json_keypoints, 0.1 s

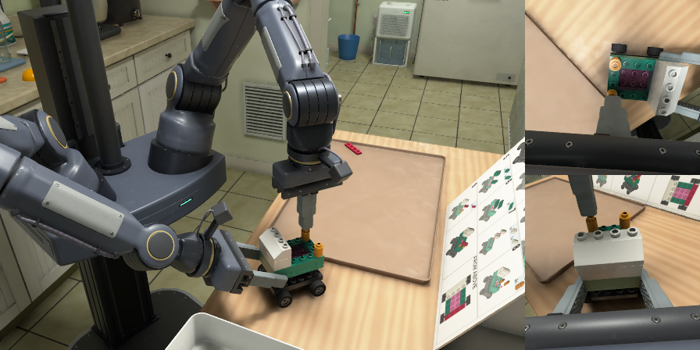R 512 -12 57, 34 80 -49, 92 -39 0, 63. L 522 70 118, 0 1 -100, -39 -92 0, 0. Base. Camera 936 -464 609, -60 62 -51, 72 69 -1
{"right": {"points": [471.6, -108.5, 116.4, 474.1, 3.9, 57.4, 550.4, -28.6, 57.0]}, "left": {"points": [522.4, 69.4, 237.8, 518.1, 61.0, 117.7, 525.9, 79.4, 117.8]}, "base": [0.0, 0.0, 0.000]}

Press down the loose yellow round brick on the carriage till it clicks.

{"right": {"points": [471.6, -108.6, 114.5, 478.9, 1.5, 54.8, 546.0, -27.3, 54.5]}, "left": {"points": [522.3, 69.3, 232.2, 517.9, 60.9, 112.2, 525.7, 79.3, 112.3]}}
